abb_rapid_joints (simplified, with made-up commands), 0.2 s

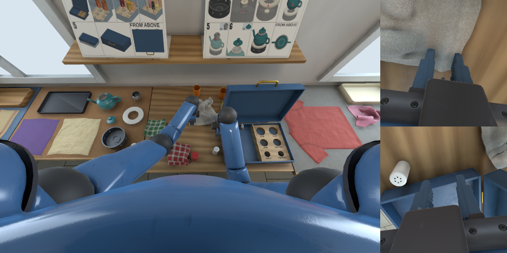R joints -11 -3 121 -2 -110 -80, 424 -154 142, 14 0 -99, 99 0 14, 38. L joints -25 31 51 0 -82 -65, 559 -12 16, 1 -1 -100, -100 0 -1, 28. Torso joints 745. Base. Head 0 63. Camera 93 0 851, 45 0 -89, 0 -100 0
T_ROB_R: MoveAbsJ [-11.2,-2.5,120.8,-1.8,-110.2,-79.7], v10, fine, tool0;
T_ROB_R: g_MoveTo 37.5;
T_ROB_L: MoveAbsJ [-25.3,31.1,51.3,0.1,-81.9,-64.6], v10, fine, tool0;
T_ROB_L: g_MoveTo 28.0;
Set_torso [745.0];
Set_base [0.0,0.0,0.0];
Set_head [0.1,63.0];

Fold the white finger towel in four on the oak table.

T_ROB_R: MoveAbsJ [-11.2,-2.4,120.7,-1.8,-110.2,-79.8], v10, fine, tool0;
T_ROB_L: MoveAbsJ [-25.3,31.2,50.7,0.2,-81.5,-64.6], v20, fine, tool0;
T_ROB_L: g_MoveTo 27.7;
